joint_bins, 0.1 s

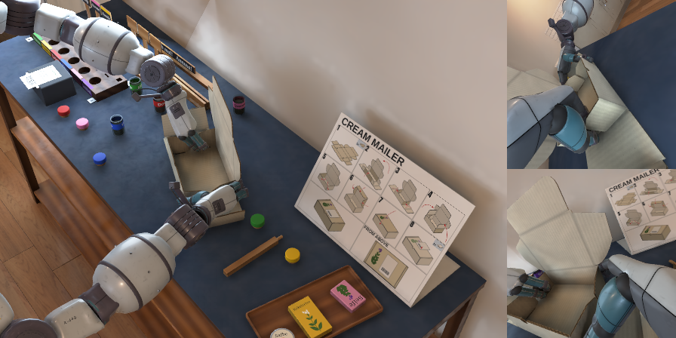R joints 53 37 -42 88 72 -33 36, 790 -88 35, 0 79 -61, 100 0 0, 119, tips 21 -28 144, 30 140 146, 6 137 151. L joints 89 42 -87 83 97 -36 -69, 814 122 26, 41 -1 -91, 0 100 -1, 0, tips 23 -44 153, 28 -62 154, 6 -64 153. Torso joints 490. Base. Camera 502 -1241 1324, 24 66 -71, 94 -34 0

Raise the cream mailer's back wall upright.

128 128 128 128 128 128 128 255 128 128 128 128 128 128 128 128 128 129 129 128 130 127 127 130 0 128 134 129 127 124 129 128 126 128 128 128 128 128
